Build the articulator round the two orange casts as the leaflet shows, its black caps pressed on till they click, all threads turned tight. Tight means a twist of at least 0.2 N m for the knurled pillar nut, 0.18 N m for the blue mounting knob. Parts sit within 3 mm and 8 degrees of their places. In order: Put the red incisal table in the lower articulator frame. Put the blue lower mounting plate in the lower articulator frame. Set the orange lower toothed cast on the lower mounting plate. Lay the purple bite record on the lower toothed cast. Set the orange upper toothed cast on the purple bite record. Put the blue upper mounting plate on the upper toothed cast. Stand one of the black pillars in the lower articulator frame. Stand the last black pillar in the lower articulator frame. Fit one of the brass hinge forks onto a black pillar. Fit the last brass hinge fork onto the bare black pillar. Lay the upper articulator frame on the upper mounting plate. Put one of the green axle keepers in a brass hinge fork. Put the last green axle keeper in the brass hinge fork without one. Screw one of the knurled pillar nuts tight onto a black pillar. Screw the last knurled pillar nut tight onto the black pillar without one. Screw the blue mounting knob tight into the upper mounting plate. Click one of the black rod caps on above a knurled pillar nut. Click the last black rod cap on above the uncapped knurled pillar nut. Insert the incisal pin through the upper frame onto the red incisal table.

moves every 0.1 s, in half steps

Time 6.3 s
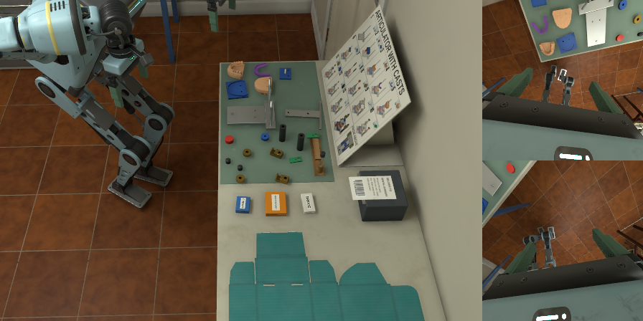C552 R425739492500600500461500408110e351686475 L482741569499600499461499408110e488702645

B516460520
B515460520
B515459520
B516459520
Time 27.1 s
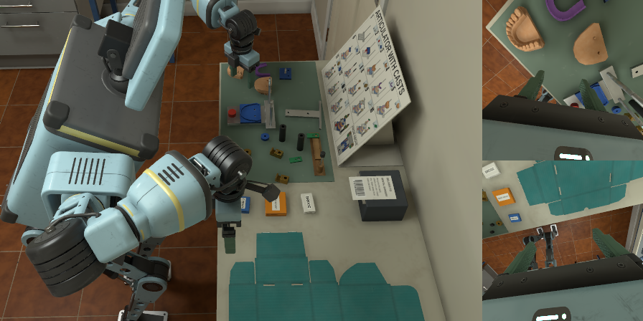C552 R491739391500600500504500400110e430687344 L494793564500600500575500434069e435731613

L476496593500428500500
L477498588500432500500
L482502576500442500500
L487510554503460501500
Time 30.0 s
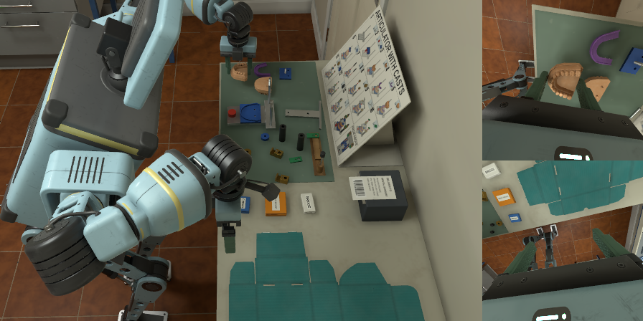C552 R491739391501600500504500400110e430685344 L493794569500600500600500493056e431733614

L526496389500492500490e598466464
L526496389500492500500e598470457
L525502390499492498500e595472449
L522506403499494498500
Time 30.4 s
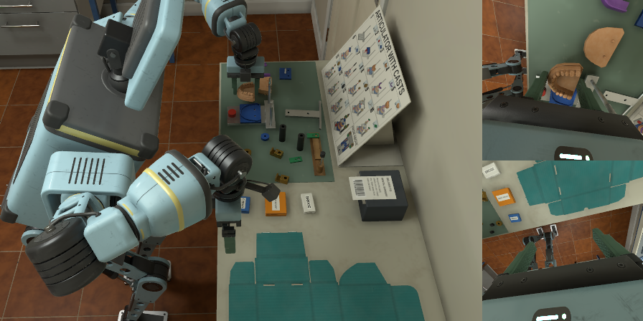C552 R491739391500600500504500400110e430686344 L498794548500600501600500499056e452725604

L518506424497496499500
L512510452498496501500
L506512475
L504508491
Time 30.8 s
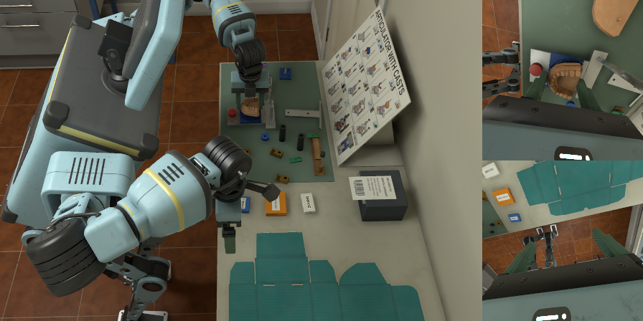C552 R491739391500600500504500400110e430686344 L501796533499600500600501503056e463724597

hold
hold
hold
L500502500
L501504502499498498500
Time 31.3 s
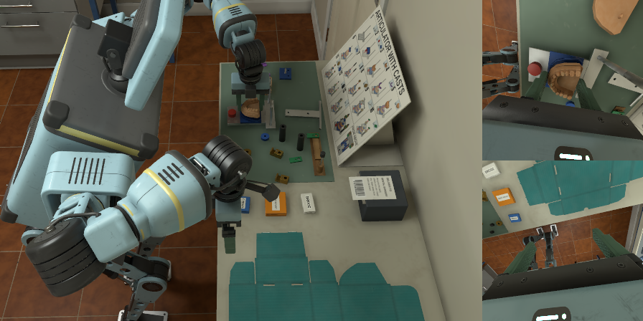C552 R491739391500600500504500400110e430686344 L502797533500600500600500503056e463725597

L501506502
L499508503
L498508501
L500508500
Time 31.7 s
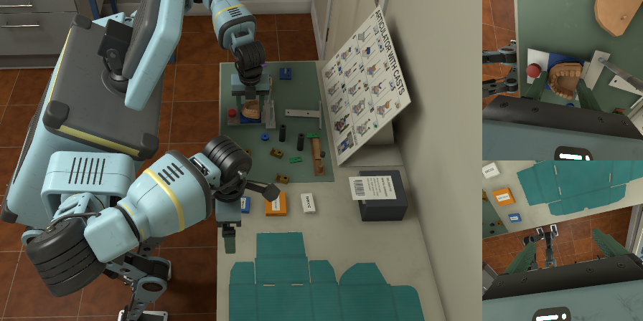C552 R491739391500600500504500400110e430686344 L501799533500600500600500503056e462726598

L500508500
L500506500
L500506500
L500506500
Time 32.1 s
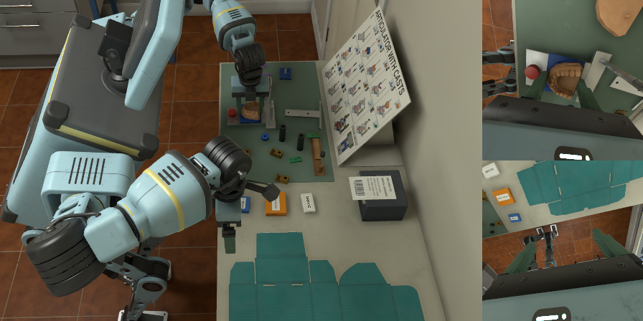C552 R491739391500600500504500400110e430686344 L502800533500600500600500503056e463726597

L500506500
hold
L500500500
hold
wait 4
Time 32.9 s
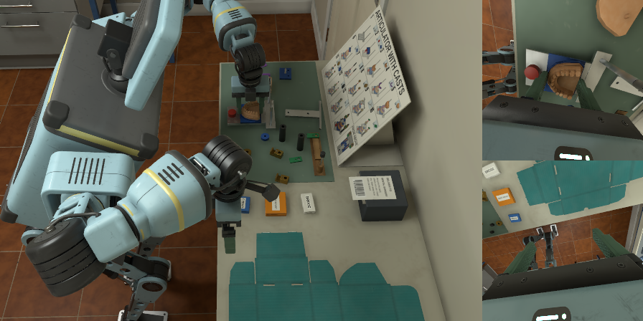C552 R491739391500600500504500400110e430686344 L502800533500600500600500503056e463727597

L500500500500500500510
L500500500502500499508
hold
hold
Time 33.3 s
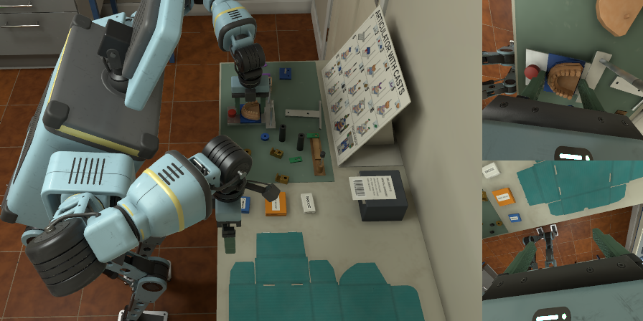C552 R491739391500600500504500400110e430686344 L502801533501600501600499503064e463727597

L500496500
L497476502499498498500
L489460512499490498505
L471456537500470500500
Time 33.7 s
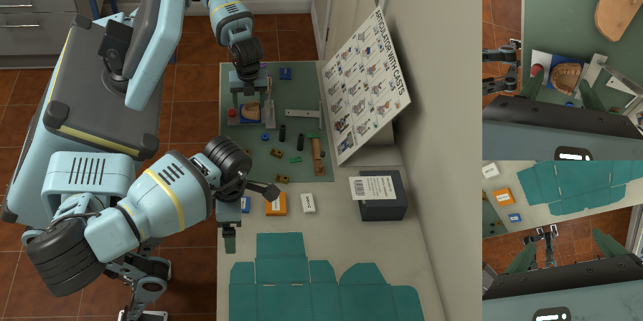C552 R491739391500600500504500400110e430686344 L500796534501600500600499507069e460725599

L454464562498450501500
L450482582498436501500
L455498590500426500500
L470506590500422500500
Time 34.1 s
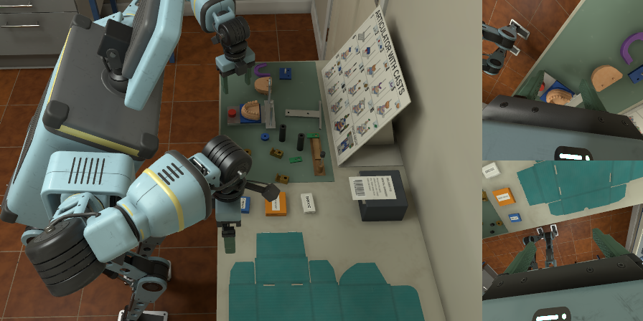C552 R491739391500600500504500400110e430686344 L490791553501600500582499557069e441729610

L487508588500422500500
L507510586501424502500e446516515
L524510582501424502500e469508508
L544510576500422500500e492504503
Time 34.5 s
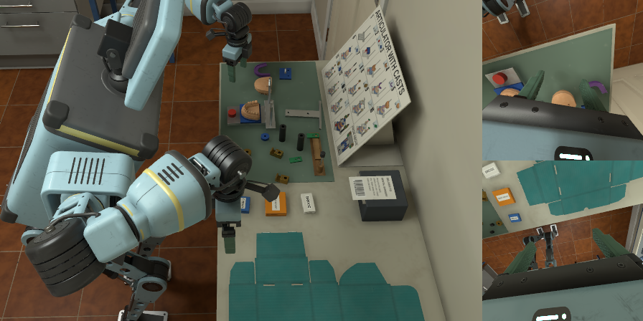C552 R491739391501600500504500400110e430686344 L491793570501600500543500590069e429733614

L559510574500424500500e512498497
L572512568500428500500e532490491
L574514557502436499500
L560518538502456499500
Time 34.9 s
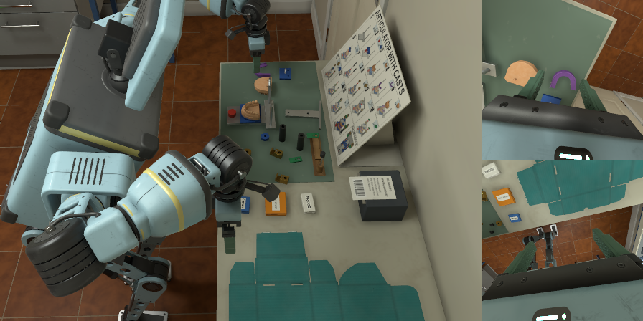C552 R491739391500600500504500400110e430686344 L507796586500600500486500599069e434732613

L539518520502476499500
L517512508502490499500
hold
L500500500
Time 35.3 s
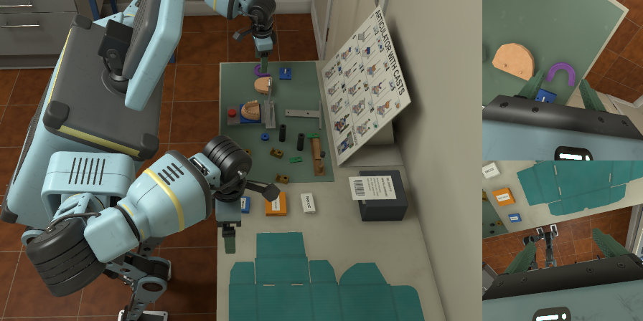C552 R491739391500600500504500400110e430686344 L511799587500600501479500598069e438732612

hold
hold
L502508499
L502518499497502499500
L502528499
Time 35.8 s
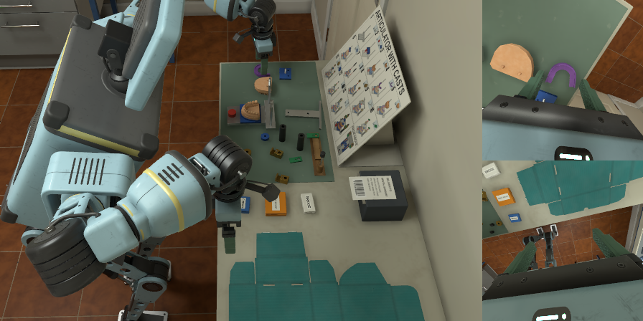C552 R491739391500600500504500400110e430686344 L511800587501600500479500598069e439732612

L502532499
L500528500
L500520500500500500487
hold
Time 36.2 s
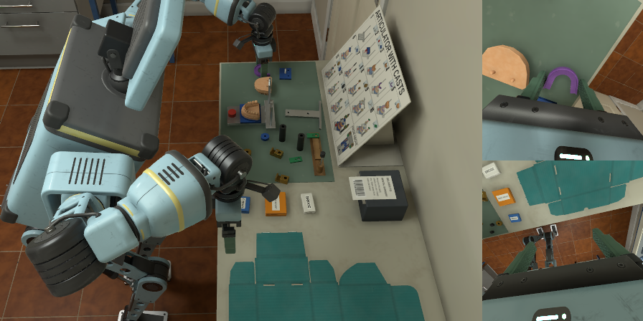C552 R491739391500600500504500400110e430686344 L511806587501600499480501598063e439734611

hold
hold
hold
L500502500500500500493
L500502500500500500504
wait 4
L500482500
L500460500
L499430491
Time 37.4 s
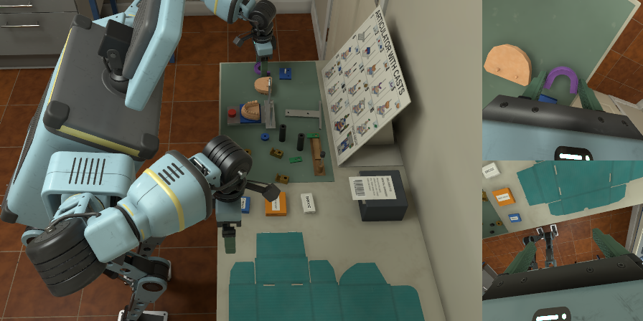C552 R491739391500600500504500400110e430686344 L511804587501600499480501598061e439733612

L497410481500502500500e493474500
L492404458500504500500e502470496
L487412435500506500500e507466493
L483428414501508502500e519466488
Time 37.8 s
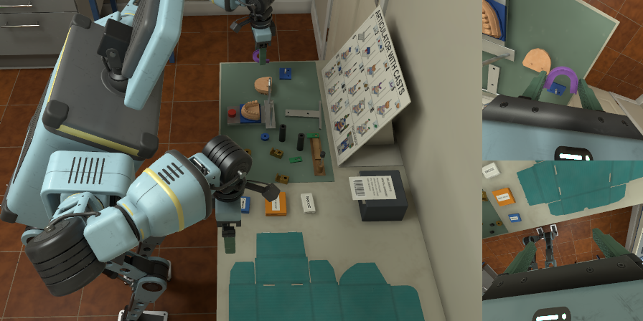C552 R491739391500600500504500400110e430686344 L509783578501600499482501598061e439727611

L482442398501510502500
L480458387500510500500
L479472385498510501500
L480490387498510501500
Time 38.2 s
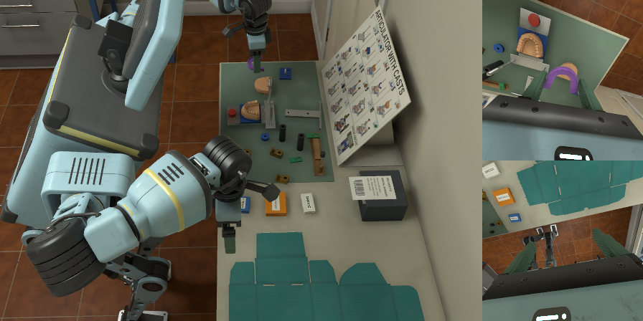C552 R491739391500600500504500400110e430686344 L505773555501600500490500599061e447720606

L482510393498510501490e553474464
L486538414498508501500
L491562437498506501500
L495574465
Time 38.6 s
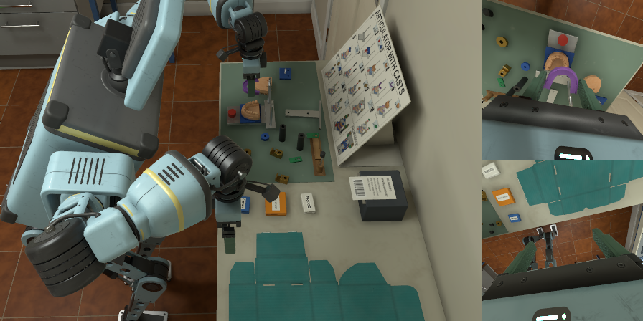C552 R491739391500600500504500400110e430686344 L502780535500600500496500600060e458718599

L498572485499502498500
L500554496
L500534500
L500514500e500500500
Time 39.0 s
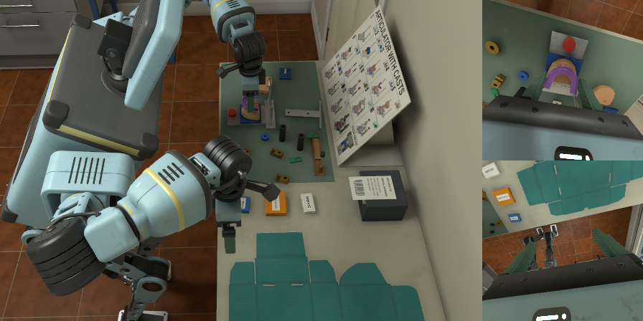C552 R491739391500600500504500400110e430686344 L502792533501600499497501600060e461723598

hold
hold
L500500500
hold
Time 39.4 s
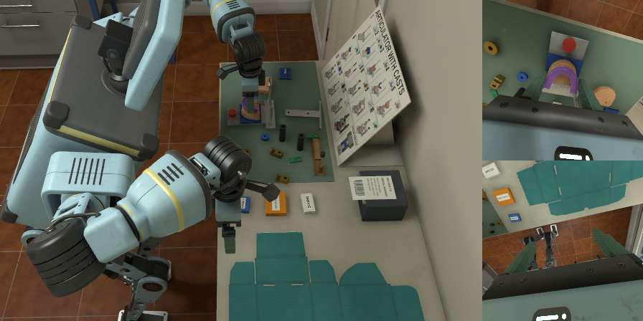C552 R491739391500600500504500400110e430686344 L501792533501600499497501600060e461722598

L500504500
L500506500501500502500
L500506500
L500506500
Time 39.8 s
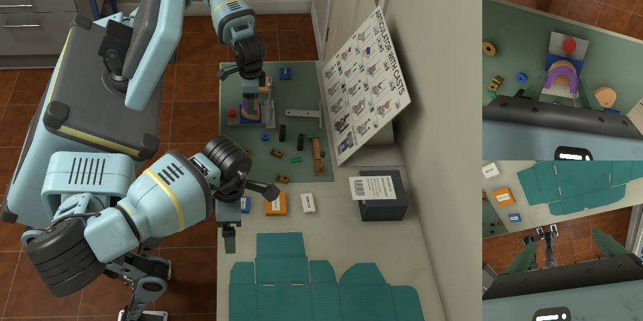C552 R491739391500600500504500400110e430686344 L501793533500600500497500600060e461723598

L500508500
L500508500
L500508500
L500508500
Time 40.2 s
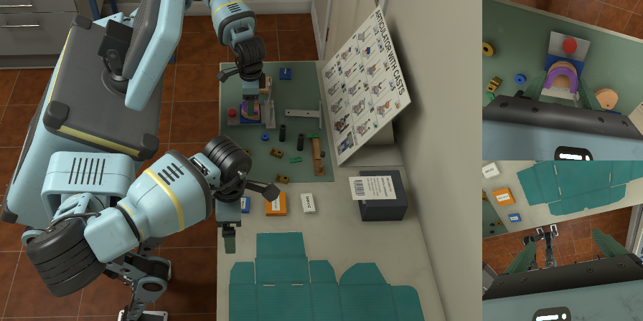C552 R491739391500600500504500400110e430686344 L502795533500600500497500600060e462724598

L500506500
L500504500
L500504500
hold
L500500500
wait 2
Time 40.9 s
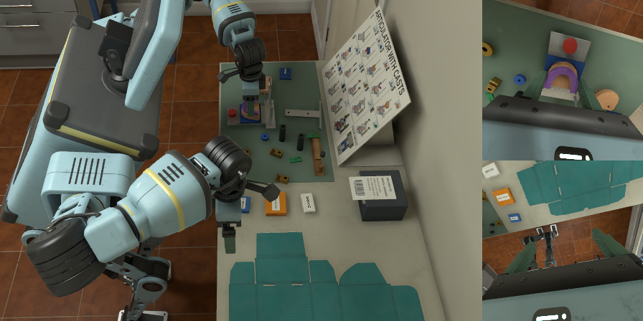C552 R491739391500600500504500400110e430686344 L502796533500600500497500600060e462724598

hold
hold
hold
L500500500500500500511
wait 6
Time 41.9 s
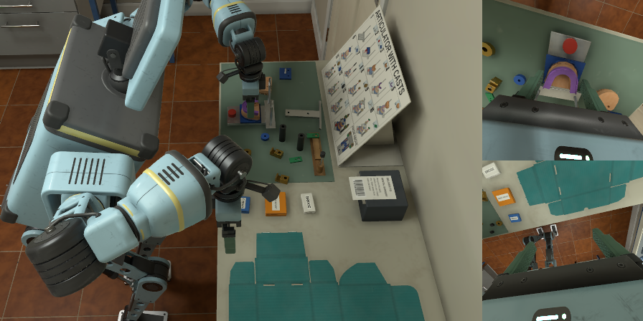C552 R491739391500600500504500400110e430686344 L502796533500600500497500600071e462724598

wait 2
L500488504500504500500
L503474508500510500497
L506470517500526500500
L509476530500546500500
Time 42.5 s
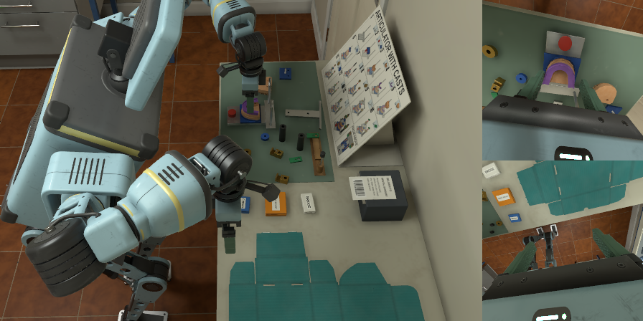C552 R491739391500600500504500400110e430686344 L502791535500600500507500600068e460723599

L513486539501560502500
L515492545501566502500
L516496547500570500500e474506519
L514500548500572500500e478504514
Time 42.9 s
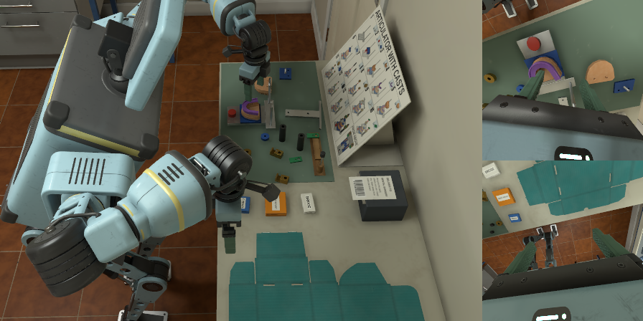C552 R491739391500600500504500400110e430686344 L505789545500600500553500585068e455725603

L514502548500572500500e480506513
L516504547500572500500
L517506549500572500500
L516506547501572502500
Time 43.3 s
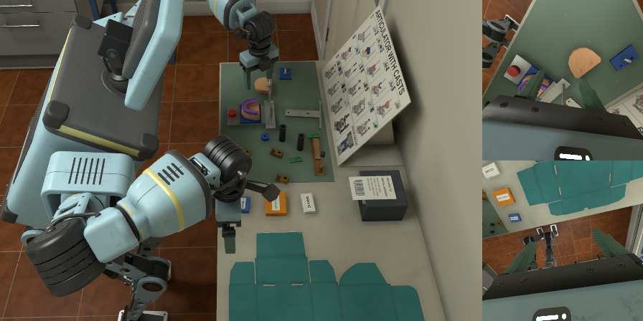C552 R491739391500600500504500400110e430686344 L509790555500600500589500545068e450727606

L515506545500568500500
L512508542500562500500
L510512531500548500500
L506516517500532500500e497502502
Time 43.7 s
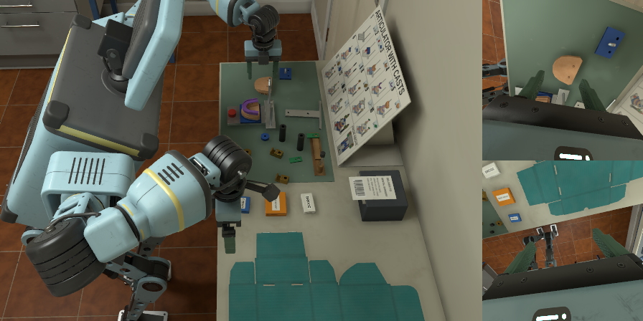C552 R491739391500600500504500400110e430686344 L511791563500600500600500505068e448729607

L504512510502516499500e498498501
hold
hold
hold
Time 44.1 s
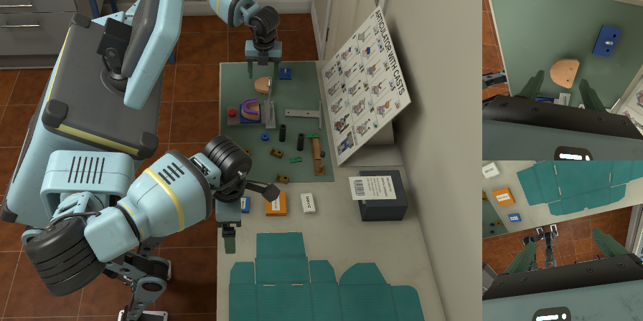C552 R491739391500600500504500400110e430686343 L512793565500600500600500495068e448729607

L500510500
L500524500498500501500
L500536500
L502542499
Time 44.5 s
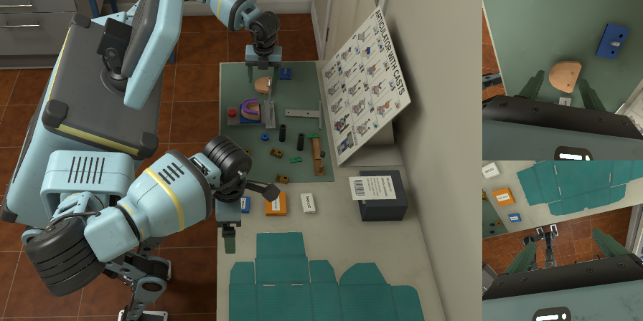C552 R491739391500600500504500400110e430686343 L512799565500600500600500495068e448731607

L500536500
L500524500500498500483
L500512500
hold
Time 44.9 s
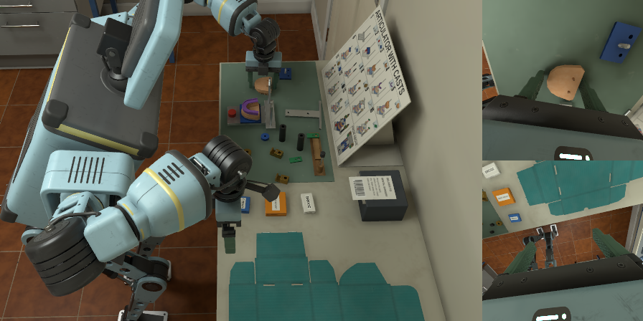C552 R491739391500600500504500400110e430686343 L512804565499600500600501496068e449733607

hold
L500500500
L500500500500500500492
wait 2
L500482500
L500458500
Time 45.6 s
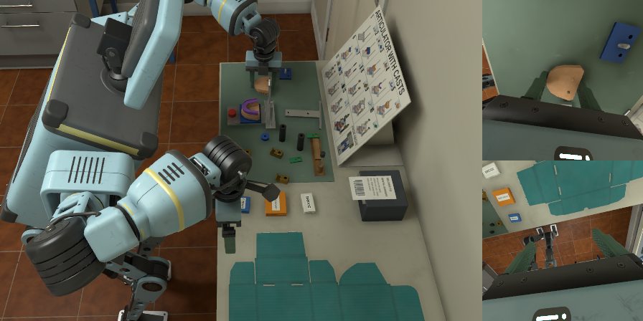C552 R491739391500600500504500400110e430686343 L512803565499600500600501496056e449732607

L500428500
L499406498e493470500
L499394498e493460497
L497394495
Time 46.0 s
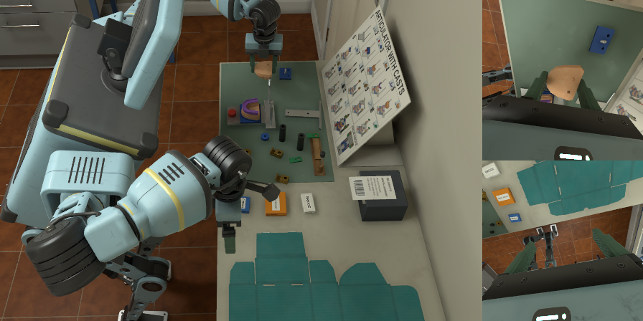C552 R491739391500600500504500400110e430686344 L512784565500600499600500496056e447726607

L493416481500498500500
L488442458500496500500
L478472428501494502500
L471490405501492502500
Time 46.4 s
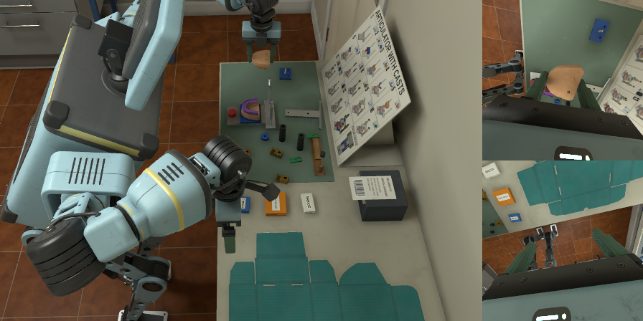C552 R491739391500600500504500400110e430686344 L509770556500600500600500498056e450721605

L468500397500492500500e538478474
L468506402499494498490e538478471
L477524427499496498500e533488474
L486548452498496501500
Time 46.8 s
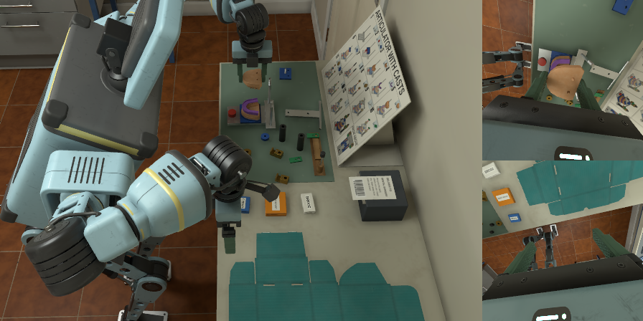C552 R491739391500600500504500400110e430686344 L503772536500600500600500503056e458717599

L495566477
L498572494
L498554501
L498532501
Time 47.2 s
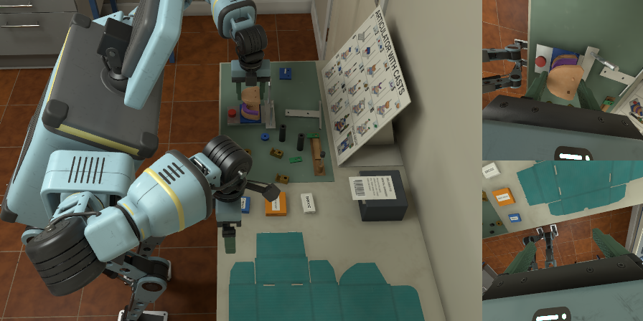C552 R491739391500600500504500400110e430686344 L502786533499600500600501504056e461722598

L500514500
hold
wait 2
L500500500
L500504500
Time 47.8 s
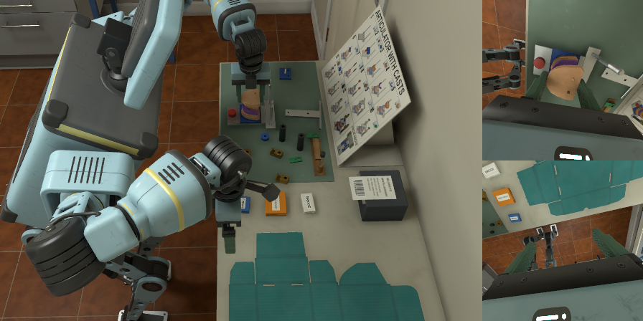C552 R491739391500600500504500400110e430686343 L502788533499600499600501504056e461723598

L501508502
L501510502502500499500
L500508500
L499508498
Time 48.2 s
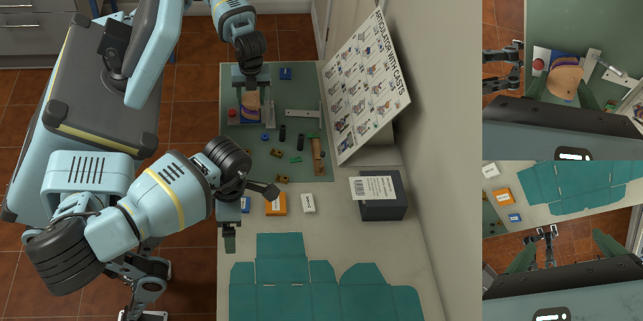C552 R491739391500600500504500400110e430686343 L502790533500600500600500504056e462724598

L500508500
L500506500
L500504500
L500504500
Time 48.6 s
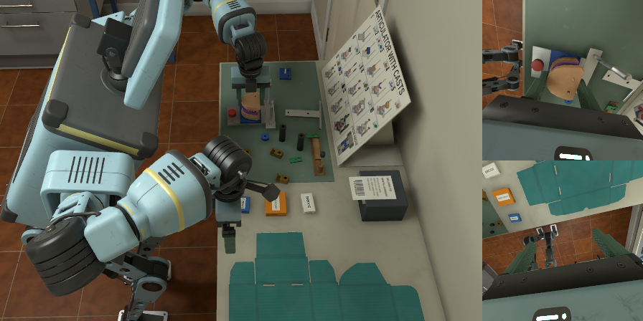C552 R491739391500600500504500400110e430686343 L502791533500600500600500504056e462725598

L500504500
hold
hold
L500502500500500500510
